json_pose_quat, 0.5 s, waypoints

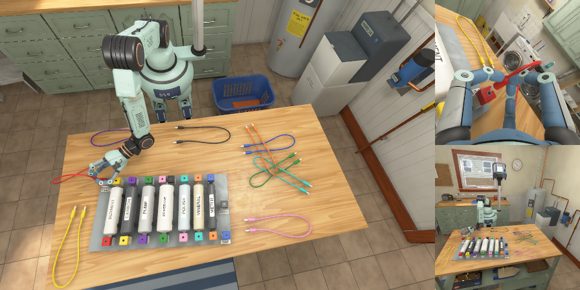R 566 -325 114, 52 -84 -14, -81 -54 23, 7, tips 0 -15 133, 6 7 132, -5 10 131. Base. Camera 894 81 937, -42 13 -90, 20 98 4
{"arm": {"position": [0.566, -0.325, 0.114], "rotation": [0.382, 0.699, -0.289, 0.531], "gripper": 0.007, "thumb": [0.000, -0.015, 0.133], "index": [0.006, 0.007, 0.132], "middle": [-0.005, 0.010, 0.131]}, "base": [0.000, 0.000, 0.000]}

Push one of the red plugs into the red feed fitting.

{"arm": {"gripper": 0.000, "thumb": [0.000, -0.002, 0.126], "index": [-0.003, -0.002, 0.123], "middle": [0.002, -0.001, 0.123]}}
